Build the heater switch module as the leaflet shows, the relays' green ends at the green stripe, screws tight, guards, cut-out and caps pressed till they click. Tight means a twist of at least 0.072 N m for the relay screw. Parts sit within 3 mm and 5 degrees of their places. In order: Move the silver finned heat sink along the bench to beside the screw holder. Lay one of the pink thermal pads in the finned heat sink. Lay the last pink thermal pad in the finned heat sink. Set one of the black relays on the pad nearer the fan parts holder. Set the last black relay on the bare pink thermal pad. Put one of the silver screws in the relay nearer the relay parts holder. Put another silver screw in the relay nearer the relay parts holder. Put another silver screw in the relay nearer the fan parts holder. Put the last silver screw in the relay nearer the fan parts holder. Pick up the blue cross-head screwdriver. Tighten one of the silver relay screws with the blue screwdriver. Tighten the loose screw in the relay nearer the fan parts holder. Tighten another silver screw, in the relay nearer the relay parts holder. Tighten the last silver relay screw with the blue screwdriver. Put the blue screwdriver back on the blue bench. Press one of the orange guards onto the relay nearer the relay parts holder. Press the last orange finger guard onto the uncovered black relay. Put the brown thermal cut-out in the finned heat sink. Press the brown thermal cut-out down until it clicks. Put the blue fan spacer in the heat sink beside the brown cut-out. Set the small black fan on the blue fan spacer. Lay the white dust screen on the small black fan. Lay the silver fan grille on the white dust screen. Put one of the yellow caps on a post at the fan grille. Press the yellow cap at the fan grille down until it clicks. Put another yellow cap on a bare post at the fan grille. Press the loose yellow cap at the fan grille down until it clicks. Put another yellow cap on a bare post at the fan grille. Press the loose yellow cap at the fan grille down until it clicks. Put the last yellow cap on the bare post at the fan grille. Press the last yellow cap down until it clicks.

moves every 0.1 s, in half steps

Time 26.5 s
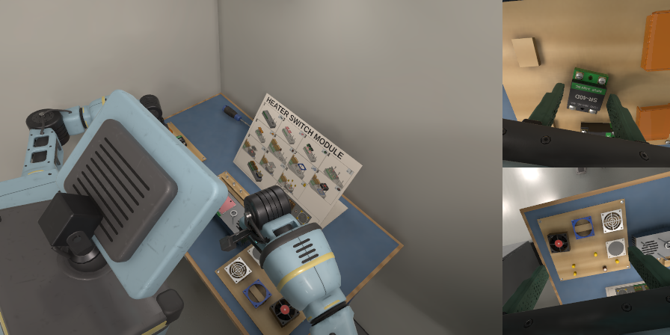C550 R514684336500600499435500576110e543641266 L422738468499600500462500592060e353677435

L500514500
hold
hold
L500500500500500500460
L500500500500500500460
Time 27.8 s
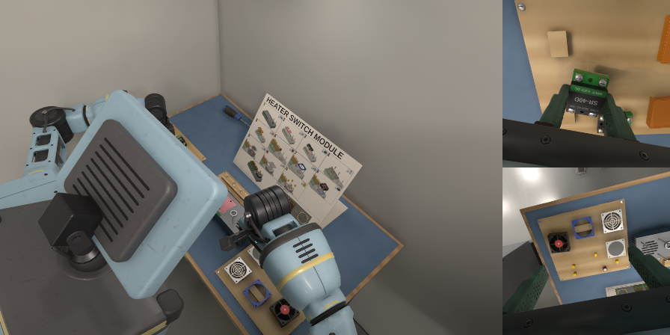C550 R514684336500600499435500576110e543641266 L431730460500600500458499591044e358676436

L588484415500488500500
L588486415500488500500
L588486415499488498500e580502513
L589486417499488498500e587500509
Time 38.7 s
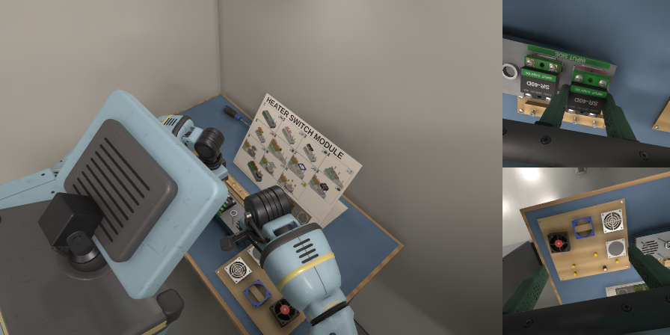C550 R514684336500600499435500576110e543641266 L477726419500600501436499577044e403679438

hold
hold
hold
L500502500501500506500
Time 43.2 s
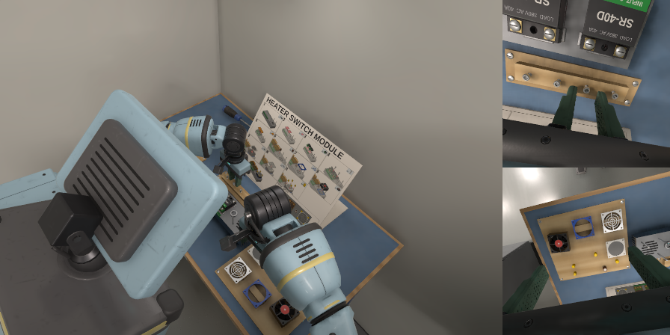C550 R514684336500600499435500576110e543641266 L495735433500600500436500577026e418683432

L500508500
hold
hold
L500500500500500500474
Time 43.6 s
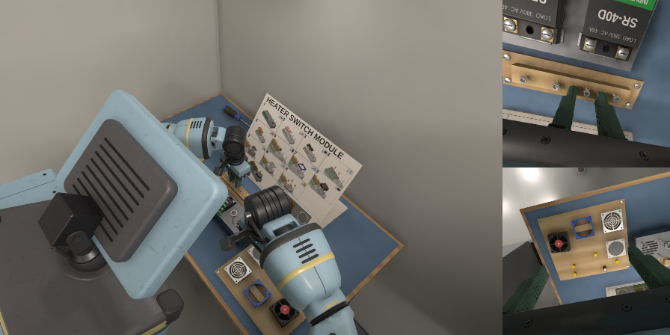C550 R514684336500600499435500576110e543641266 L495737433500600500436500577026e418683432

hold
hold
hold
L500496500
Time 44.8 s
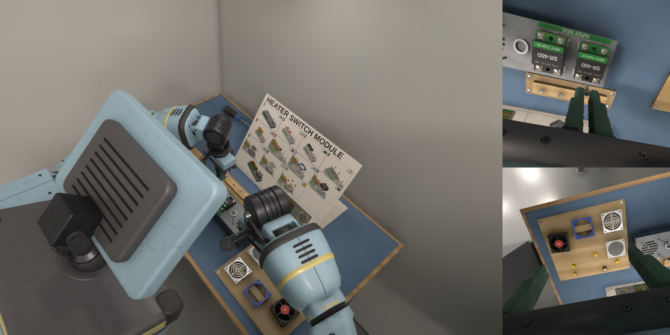C550 R514684336500600499435500576110e543641266 L483719424500600500436500577008e408675437

L495522496
hold
hold
hold
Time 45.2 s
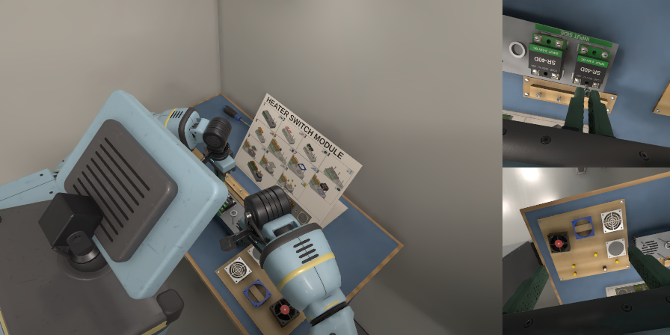C550 R514684336500600499435500576110e543641266 L483721424500600500436500577008e408677437

L500506500501500502500
L503512501502500504500
L503514501502500504500
L500512500504500503500
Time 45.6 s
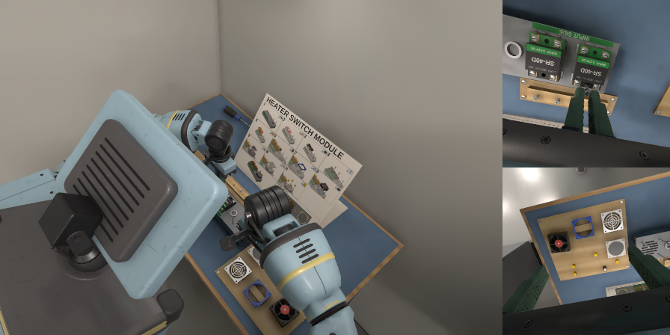C550 R514684336500600499435500576110e543641266 L483723424498600501436497577008e409678436

L500510500
L500508500
L500508500
L500508500
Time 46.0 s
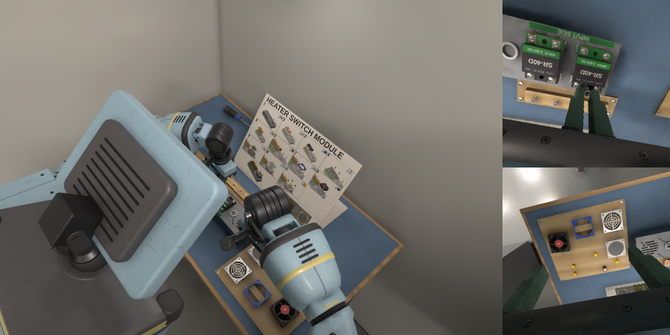C550 R514684336500600499435500576110e543641266 L483725424497600502436497577008e409678436

L500506500
hold
hold
hold
L498504501
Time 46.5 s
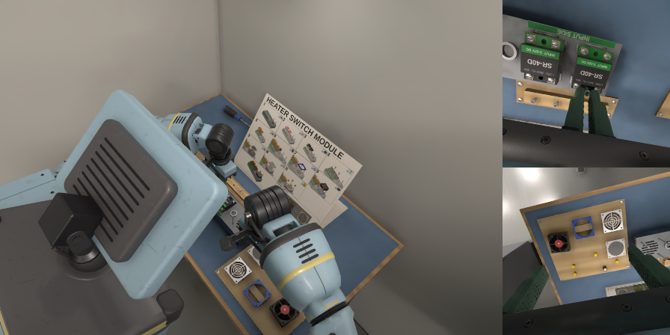C550 R514684336500600499435500576110e543641266 L483726424497600502436497577008e409679436

L498510501
L500512500
L500510500
hold
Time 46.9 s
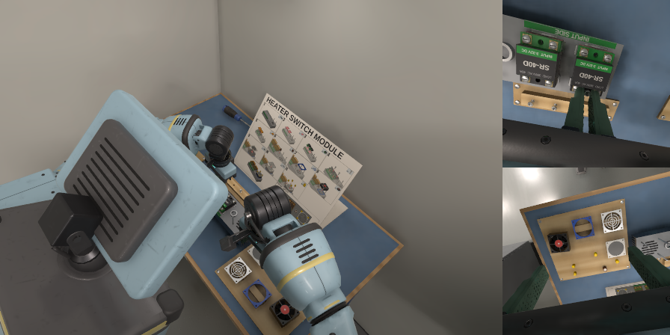C550 R514684336500600499435500576110e543641266 L483728424497600502436497577008e409680436

L500502500500500500510
L500502500500500500508
hold
L501502497
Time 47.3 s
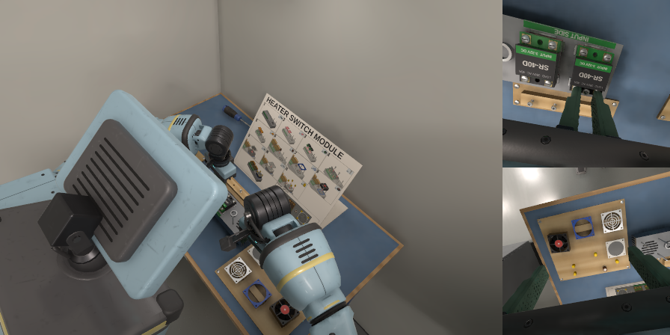C550 R514684336500600499435500576110e543641266 L483728424497600502436497577016e409680436

L501500497
L502488499
L502476504
L507468530499500498500e501478502
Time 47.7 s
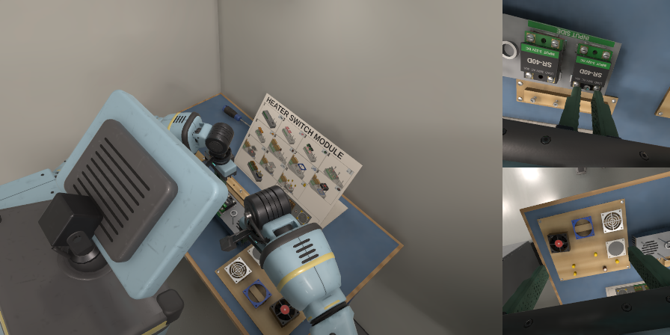C550 R514684336499600499435500576110e543641266 L483724425497600502436497577016e409679436

L513474557498500496500e501478502
L518500570498500496500
L516528567498500496510
L510536540
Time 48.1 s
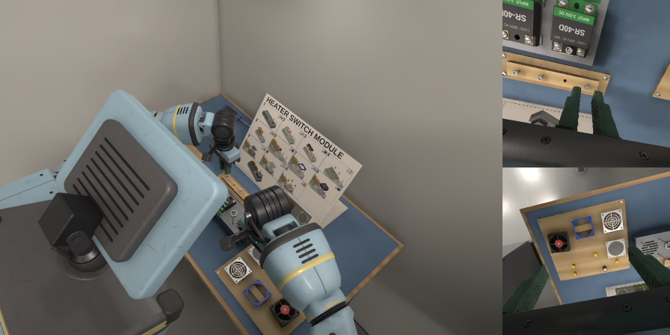C550 R514684336500600499435500576110e543641266 L486725437500600500436500577017e410677436

L503530514
L501518502
L499506498
hold
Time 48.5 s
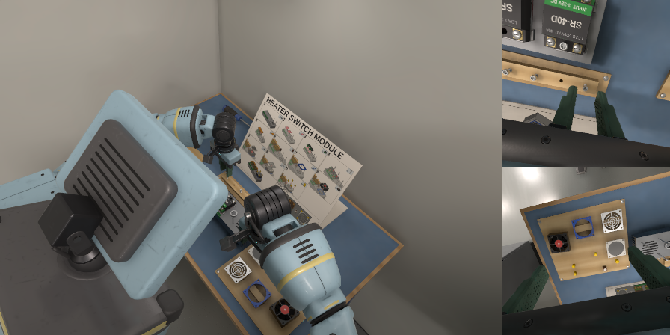C550 R514684336500600499435500576110e543641266 L486729439500600500436500577026e410679436

hold
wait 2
L500514500
L500530500
L501536502
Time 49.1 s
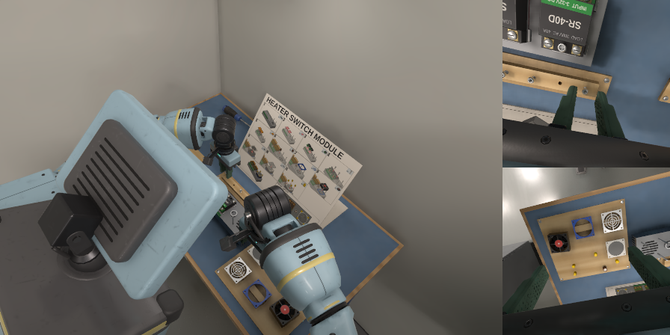C550 R514684336500600499435500576110e543641266 L486731439500600500436500577026e410681436

L501530502
L500520500
hold
hold
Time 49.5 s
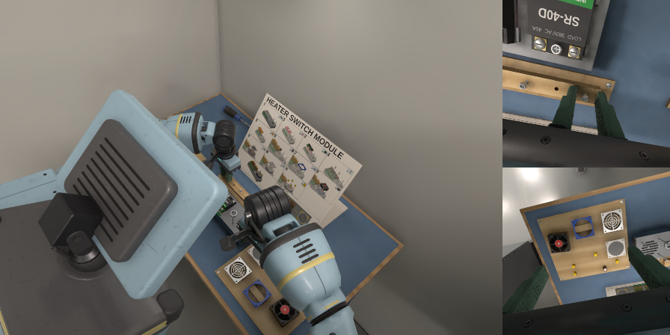C550 R514684336500600499435500576110e543641266 L487737439500600500436500577026e410683436

hold
L500500500500500500474
hold
hold
hold
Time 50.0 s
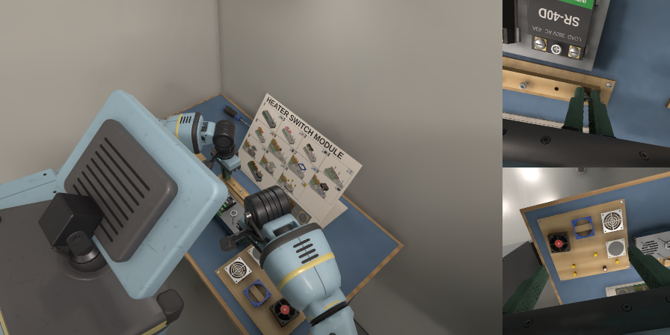C550 R514684336500600499435500576110e543641266 L487737439500600500436500577008e410683436

hold
hold
L500490500
L500474500
L497446495
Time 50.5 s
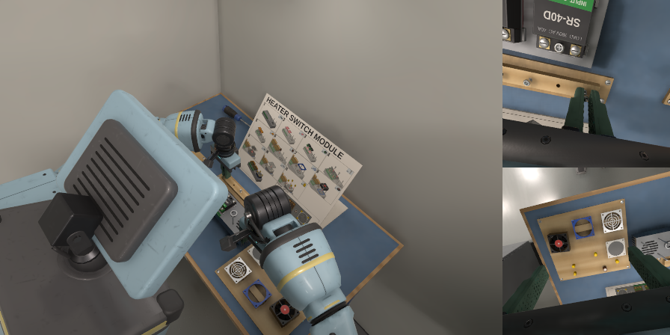C550 R514684336499600499435500576110e543641266 L486733439500600500436500577008e410682436

L491416484e494458506
L475412459e482458510
L454434425498500501500e467474511
L441466405e465492510
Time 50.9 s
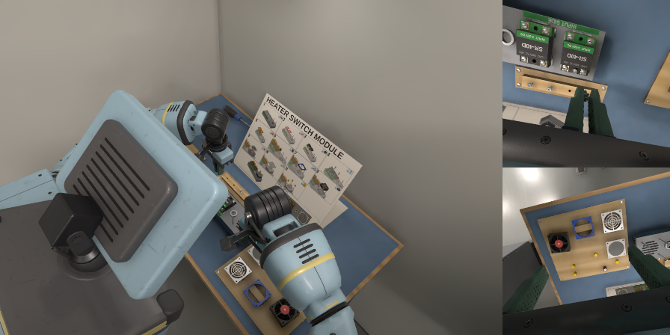C550 R514684336499600499435500576110e543641266 L480716427500600501436500577008e405675438

L441486405e464500509
L453512428e480510504
L477528462e489514501
L494532489
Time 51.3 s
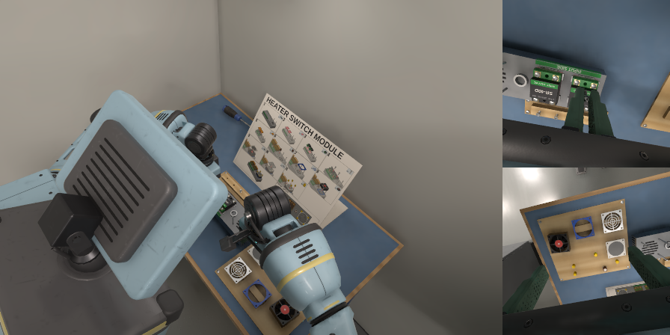C550 R514684336499600499435500576110e543641266 L472719415500600500436500577008e400676439

L499518498498500501500
hold
hold
L500504500501500502500
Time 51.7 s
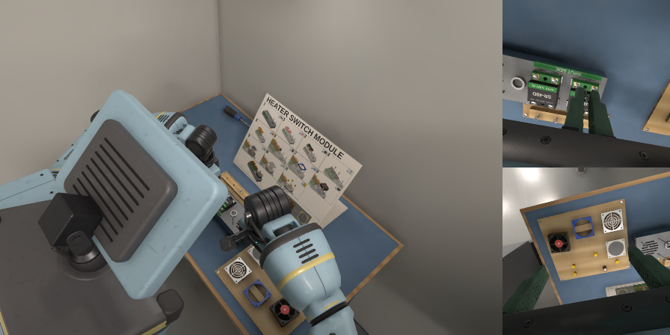C550 R514684336500600499435500576110e543641266 L472721415500600500436500577008e400677439

L502510499504500503500
L502514499505500504500
L502512499505500504500
L500510500
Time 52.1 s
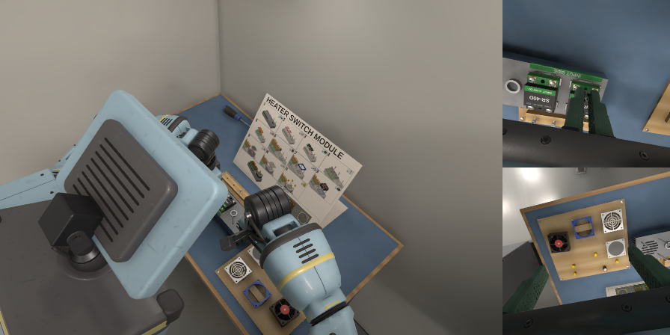C550 R514684336500600499435500576110e543641266 L472723415497600503436496577008e402678438

L500510500
L498510501
L500508500
hold
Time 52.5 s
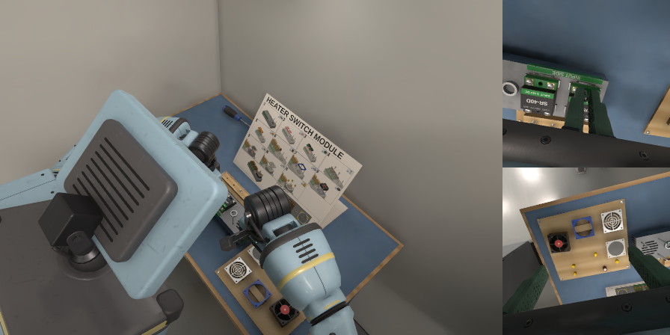C550 R514684336500600499435500576110e543641266 L472725415497600503436496577008e402679438

hold
hold
L500504500
L500510500
L498512501
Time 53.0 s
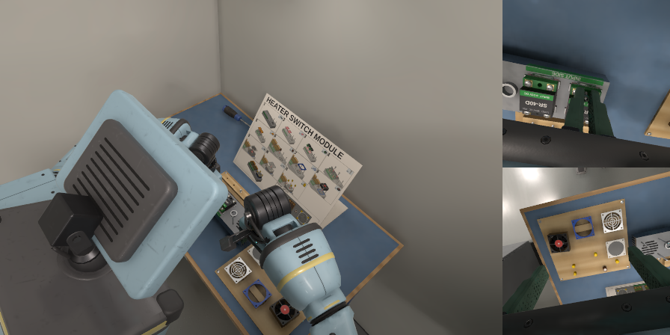C550 R514684336500600499435500576110e543641266 L472726414497600503436496577008e402679438

L498510501
L500508500
L500508500499500503510
L500508500499500503508
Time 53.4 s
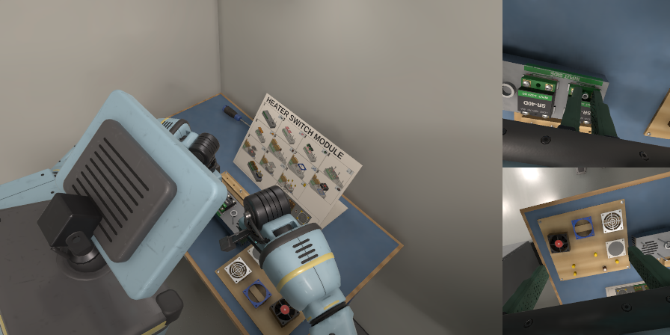C550 R514684336500600499435500576110e543641266 L472726415497600503436495577014e401679438

hold
hold
L499506498
L501494497
L506480499
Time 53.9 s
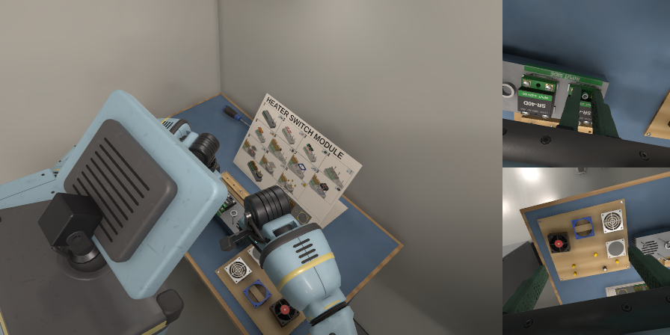C550 R514684336499600499435500576110e543641266 L472726415496600503436495577016e402679438

L534468511499500498500
L563468523498500496500
L590486531498500496500e565488481
L602506535498500496510e574492473
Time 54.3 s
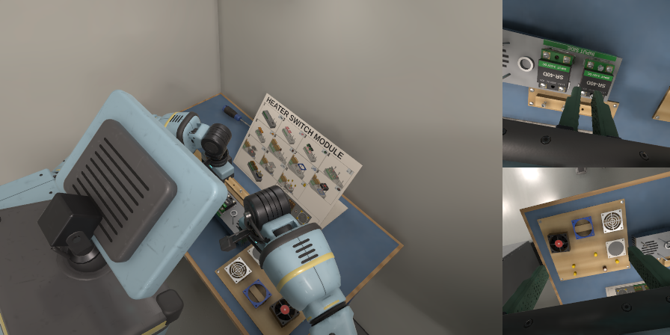C550 R514684336500600499435500576110e543641266 L481721418498600502436497577016e411676436

L596520534498500496500
L583530530
L548536517
L517534506501500497500
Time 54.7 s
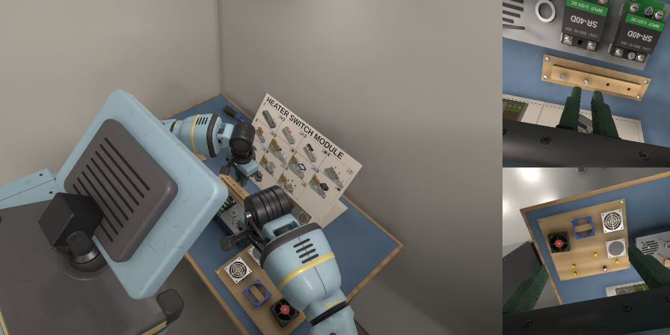C550 R514684336500600499435500576110e543641266 L500725425499600500436499577016e425678429

L501520502
L498506501
hold
hold
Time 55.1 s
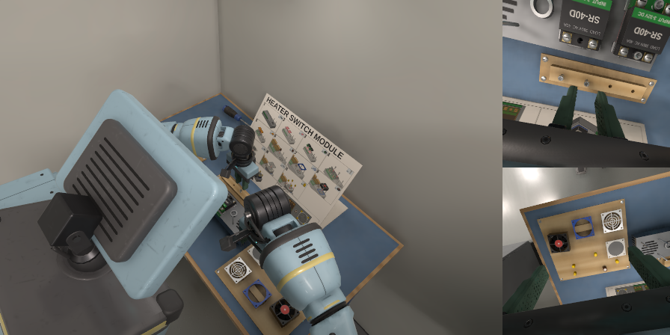C550 R514684336500600499435500576110e543641266 L501729425500600500436500577026e424679429

hold
hold
L500514500
L500530500
L500536500
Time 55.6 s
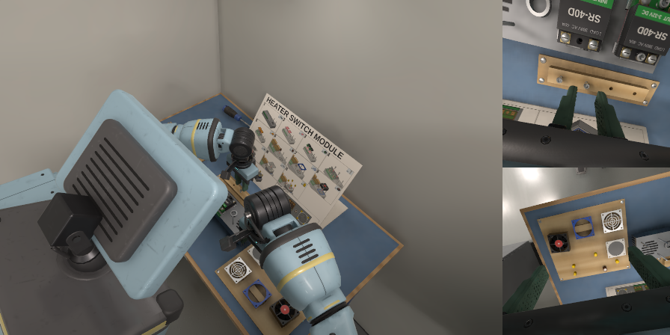C550 R514684336500600499435500576110e543641266 L501731425500600500436500577026e424681429

L502532499
L500520500
hold
hold
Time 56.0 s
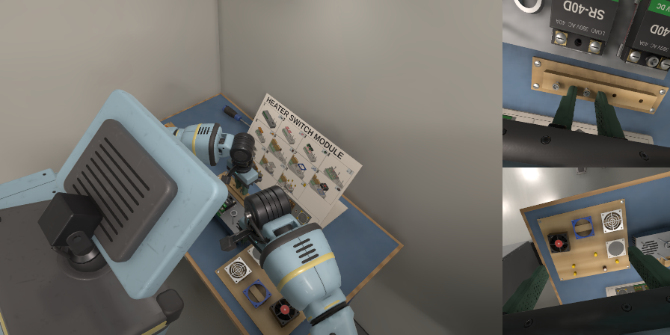C550 R514684336499600499435500576110e543641266 L501737425500600500436500577026e424683429

hold
L500500500500500500474
hold
hold
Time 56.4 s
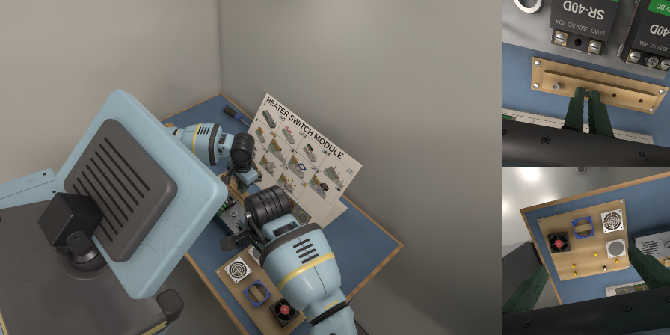C550 R514684336500600499435500576110e543641266 L501737425500600500436500577008e424683429

hold
L500490500
L500476500
L495454491e498472505
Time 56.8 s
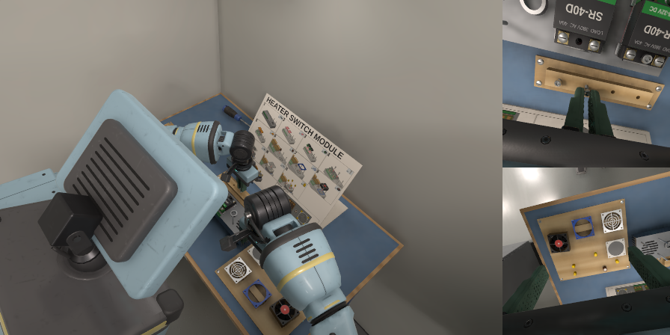C550 R514684336499600499435500576110e543641266 L501733425500600500436500577008e424682429

L485430472
L471422452
L460434435499502503500
L464464442
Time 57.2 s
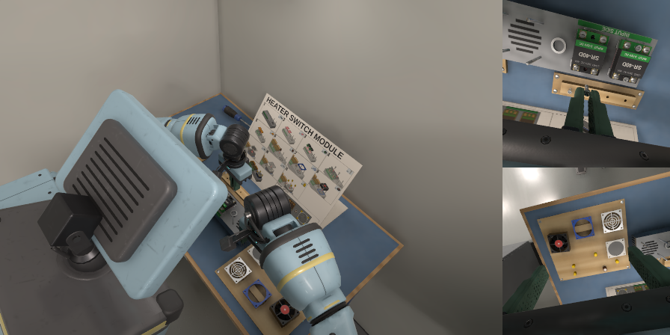C550 R514684336499600499435500576110e543641266 L494718414500600501437499577008e421676431

L480504468
L494522489
hold
hold
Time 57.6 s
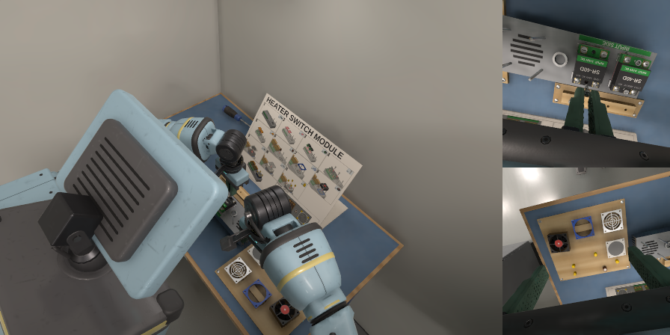C550 R514684336499600499435500576110e543641266 L493721411499600500436499577008e420677432

hold
L502506499
L502512499501500502500
L500514500504500503500
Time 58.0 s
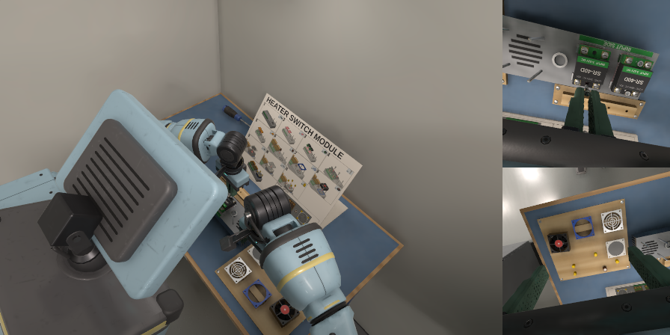C550 R514684336500600499435500576110e543641266 L493722411498600501436498577008e421677432

L500512500
L500510500
L500510500
L500510500
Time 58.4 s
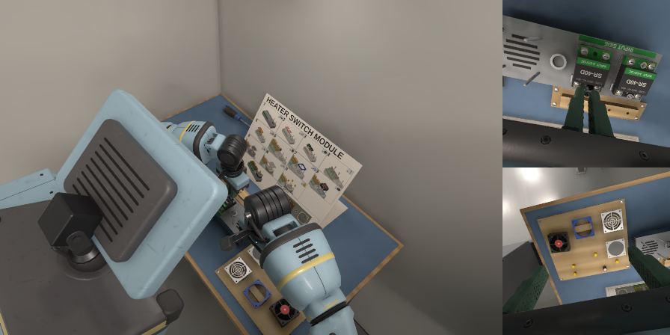C550 R514684336500600499435500576110e543641266 L493724411498600502437497577008e421678431

L500508500
hold
hold
hold
L500506500
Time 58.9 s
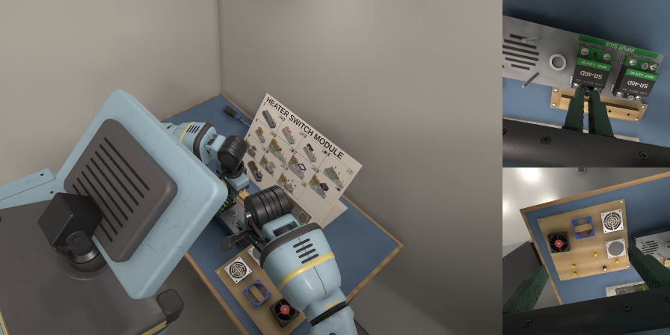C550 R514684336500600499435500576110e543641266 L493725411498600502437497577008e421679431

L500510500
L500512500
L500510500
L500506500e503494501
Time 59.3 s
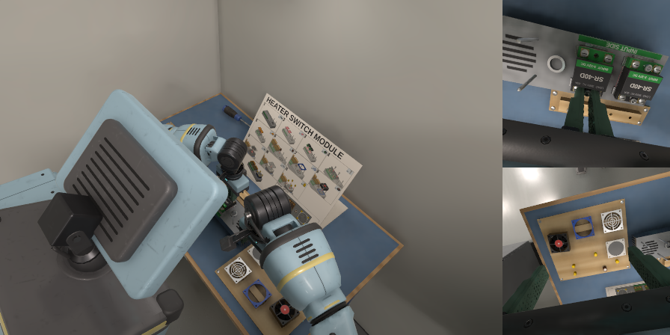C550 R514684336500600499435500576110e543641266 L493728411498600502437497577008e421680431

L500502500500500500510
L500500500500500500508
hold
hold
L500498500
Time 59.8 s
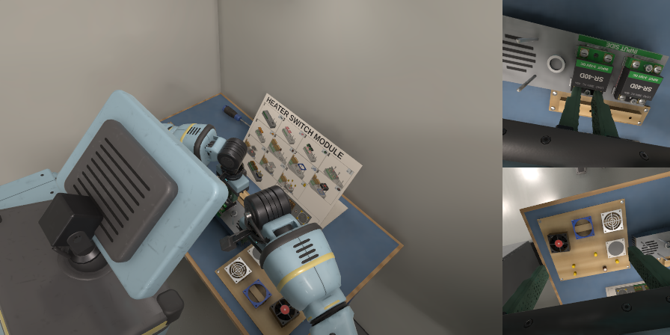C550 R514684336500600499435500576110e543641266 L493728411498600502437497577016e421679432

L500488500
L504476503
L525470509
L545474516499498498500
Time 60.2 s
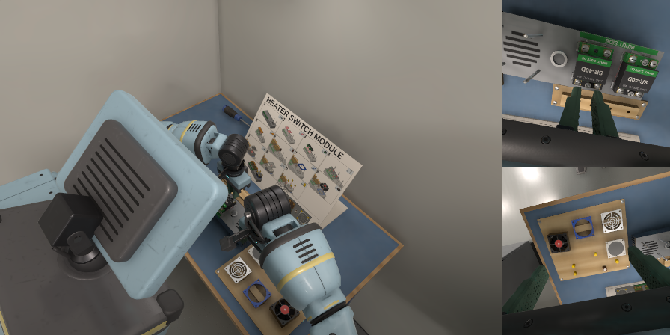C550 R514684336500600499435500576110e543641266 L495723412498600502436497577016e423677431

L557500521498498496500
L554528520498500496510
L535538513
L511530503
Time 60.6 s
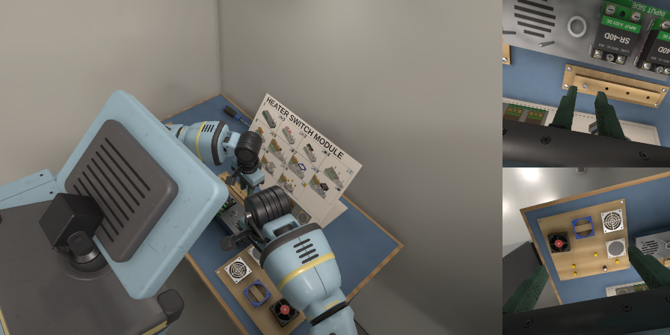C550 R514684336500600499435500576110e543641266 L506727416500600500436499577026e430678426

L500518500
hold
hold
hold
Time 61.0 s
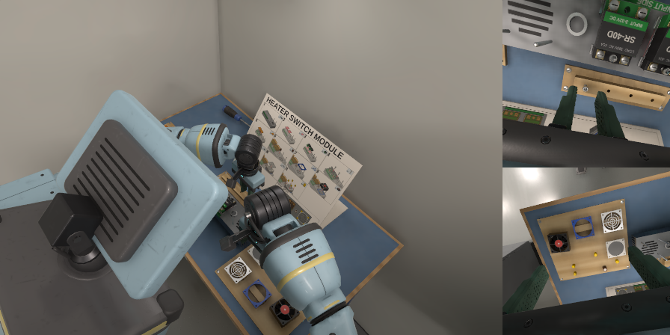C550 R514684336500600499435500576110e543641266 L506729416500600501436500577026e430680426

L500514500
L500528500
L500534500
L500532500
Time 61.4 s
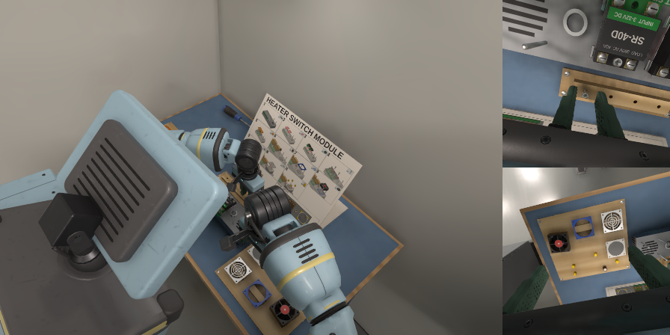C550 R514684336500600499435500576110e543641266 L506735416500600501436500577026e430682426

L500520500
hold
hold
hold
L500500500498500501474
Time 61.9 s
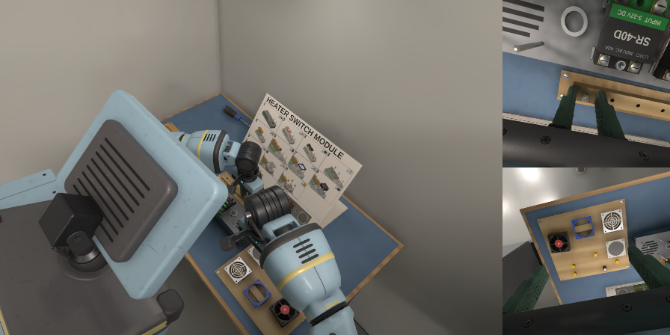C550 R514684336500600499435500576110e543641266 L506736416500600500436500577026e430683426

hold
hold
hold
hold
hold
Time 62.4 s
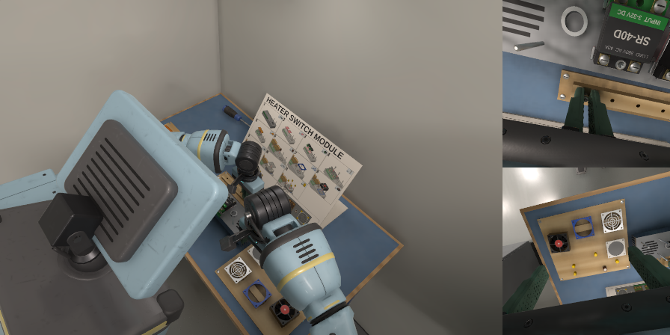C550 R514684336500600499435500576110e543641266 L506736416500600500436500577008e430684426

L500492500
L500474500e499480503
L496446497
L486418492
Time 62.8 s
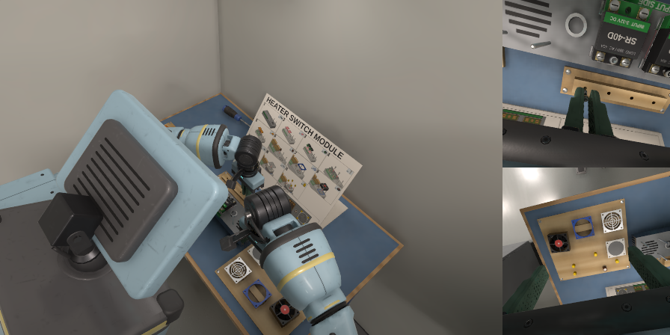C550 R514684336500600499435500576110e543641266 L505728415500600500436500577008e430680426

L460414476
L427432458
L408464448e439488534
L407488446e437496530
